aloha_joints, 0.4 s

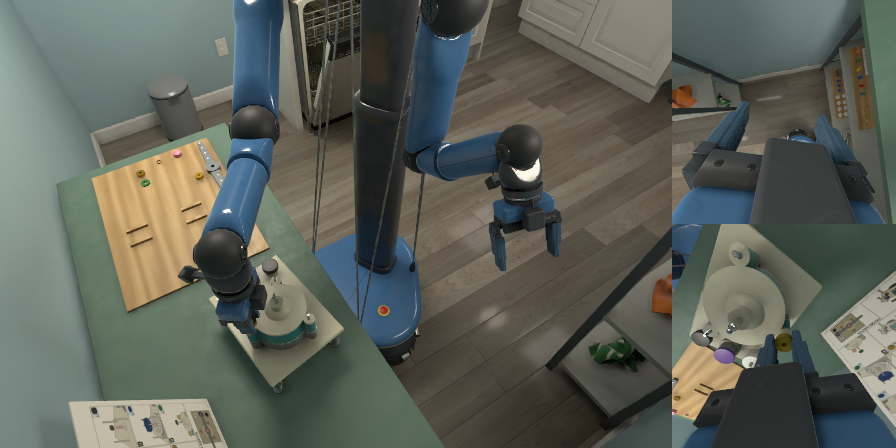R joints -29 50 50 0 -101 -86, 622 90 189, 0 0 -100, 90 43 0, 23. L joints 58 -9 145 0 -109 -18, 254 497 237, 24 40 -88, 66 -73 -15, 94. Torso joints 809. Base. Camera 838 447 930, -52 -35 -78, -52 86 -4
[1.014, -0.153, 2.538, -0.003, -1.898, -0.316, 1.00, -0.515, 0.880, 0.874, -0.002, -1.756, -1.504, 0.25, 0.809, 0.000, 0.000, 0.000]

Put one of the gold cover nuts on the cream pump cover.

[1.015, -0.152, 2.537, -0.003, -1.898, -0.316, 1.00, -0.504, 0.871, 0.876, 0.001, -1.743, -1.514, 0.16, 0.809, 0.000, 0.000, 0.000]
